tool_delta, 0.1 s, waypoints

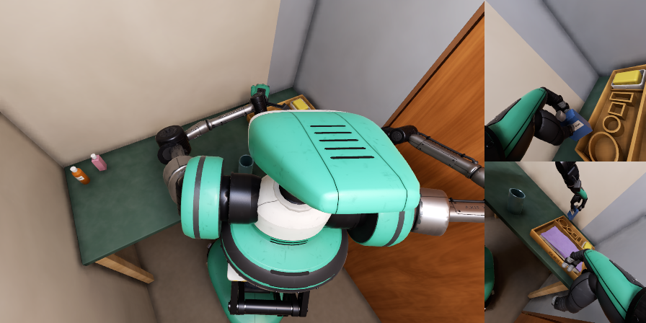R 440 773 539, 0 100 -1, -65 1 76, 60, tips 15 9 125, 24 85 126, 6 84 126, -10 40 66, -22 39 59. L 125 794 813, 2 93 38, -16 37 -91, 16, tips 15 -29 124, 23 -60 125, 7 -60 125, -10 -42 56, -22 -42 51. Base. Camera 940, 4 85 53, 100 -4 0

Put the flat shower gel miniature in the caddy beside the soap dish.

R499500500500500501501t500500500i500500500m500500500r500500500l501500499 L567470517495519549486t501479493i498509497m499508496r500500500l500500499
